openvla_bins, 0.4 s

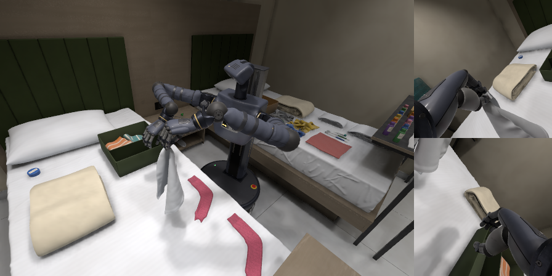R -298 34 1080, -30 82 49, -54 28 -79, 40, tips 15 19 124, 21 74 126, 4 74 125, -12 75 122, -28 77 109. L -149 21 727, -46 77 44, 87 29 40, 0, tips 16 -38 125, 22 -53 126, 4 -50 126, -13 -47 121, -28 -49 109. Base. Camera 1437, 7 -83 -56

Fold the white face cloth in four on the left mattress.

131 134 118 133 116 119 117 128 127 128 128 129 128 128 130 128 128 130 128 128 129 128 133 124 134 127 139 132 0 128 128 128 128 128 128 128 128 128 128 128 128 128 128 128 128 128 128
